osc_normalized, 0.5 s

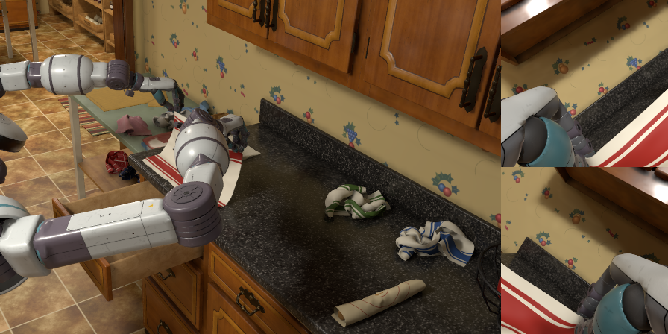R 909 -54 1106, 45 11 -88, 86 21 47, 0, tips 22 52 153, 30 67 155, 5 58 153. L 910 323 1097, 45 -11 -89, -86 22 -46, 0, tips 13 -52 153, 30 -57 153, 9 -69 158. Base. Camera -138 -1414 1957, 56 68 -47, 79 -61 6

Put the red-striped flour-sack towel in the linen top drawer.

[0.135, -0.001, -0.174, -0.003, 0.027, 0.002, 1.00, 0.000, 0.000, 0.000, 0.000, 0.000, 0.000, 0.000, 0.000, 0.000, 0.142, 0.000, -0.172, 0.012, 0.026, 0.009, 0.99, 0.000, 0.000, 0.000, 0.000, 0.000, 0.000, 0.000, 0.000, 0.000, 0.000, 0.000, 0.000]
